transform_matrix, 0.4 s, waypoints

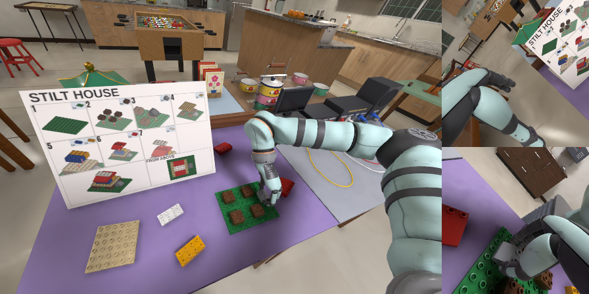R 397 -282 821, 0 0 -100, -100 2 0, 26, tips 12 19 104, 17 58 105, 3 58 105. L 395 337 1154, 0 0 -100, -100 0 0, 81, tips 13 10 103, 18 -89 104, 3 -90 105. Base. Head -21 29. Camera 223 -32 1244, 65 -31 -69, -34 -93 10
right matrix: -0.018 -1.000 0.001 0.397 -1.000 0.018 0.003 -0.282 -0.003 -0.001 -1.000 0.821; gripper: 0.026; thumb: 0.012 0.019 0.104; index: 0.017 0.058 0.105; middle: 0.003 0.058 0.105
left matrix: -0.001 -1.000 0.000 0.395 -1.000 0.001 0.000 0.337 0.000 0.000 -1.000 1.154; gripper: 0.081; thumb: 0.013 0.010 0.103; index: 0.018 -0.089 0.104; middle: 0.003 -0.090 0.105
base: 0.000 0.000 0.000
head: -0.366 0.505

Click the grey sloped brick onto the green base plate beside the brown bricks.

right matrix: -0.005 -1.000 -0.012 0.398 -1.000 0.005 0.006 -0.279 -0.006 0.012 -1.000 0.812; gripper: 0.011; thumb: 0.015 0.043 0.097; index: 0.017 0.041 0.100; middle: 0.004 0.050 0.103
head: -0.364 0.505
